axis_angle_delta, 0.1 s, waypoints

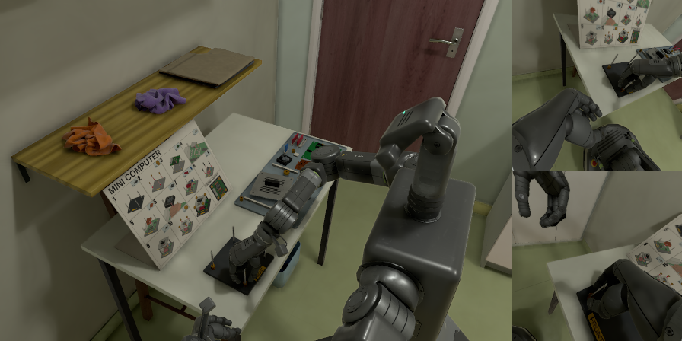R 394 88 43, -8 14 -99, 79 61 2, 9, tips 15 29 124, 15 64 125, 7 43 74, -10 40 66, -22 38 59. L 332 255 95, -42 -66 -62, -90 23 37, 20, tips 15 -29 124, 21 -64 125, 4 -64 125, -12 -65 122, -27 -67 109. Base. Camera 43 653 990, 37 -67 -64, -87 -49 0

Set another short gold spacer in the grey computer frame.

right position: 0.0 -0.6 4.8; rotation: -0.46 0.88 0.09 0.5; gripper: 0.9; thumb: 0.0 0.0 0.0; index: 0.0 0.0 0.0; middle: 0.0 0.0 0.0; ring: 0.0 0.1 0.0; little: 0.0 0.1 0.0
left position: 0.0 0.0 0.0; rotation: 0.92 -0.33 -0.23 0.4; gripper: 1.9; thumb: 0.0 0.0 0.0; index: 0.0 0.0 0.1; middle: 0.0 0.0 0.0; ring: 0.0 -0.1 0.0; little: 0.0 0.0 0.0
base: 0.0 0.0 0.0
